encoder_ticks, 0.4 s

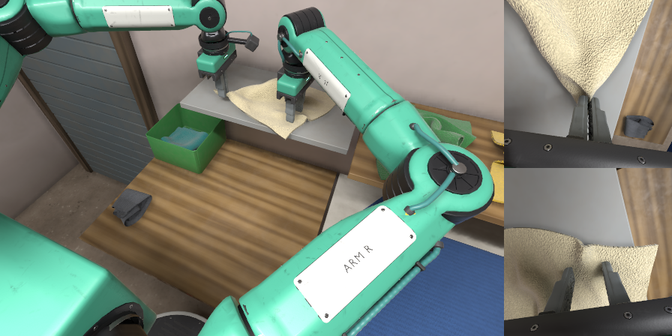R joints 102 34 -87 83 -86 98 -31, 677 -196 378, 9 -2 -100, -98 16 -9, 36. L joints 115 12 -106 74 112 -84 -32, 665 4 396, 10 -1 -100, -100 1 -10, 3. Torso joints 689. Base. Camera 119 -328 808, 60 27 -75, 41 -91 -1
3204,2434,1056,2994,1066,3162,1694,36,3359,2182,845,2892,3322,1091,1685,3,689,0,0,2048

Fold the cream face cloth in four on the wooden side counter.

3198,2397,1056,2909,1054,3156,1576,36,3359,2182,845,2892,3322,1091,1686,1,689,0,0,2048
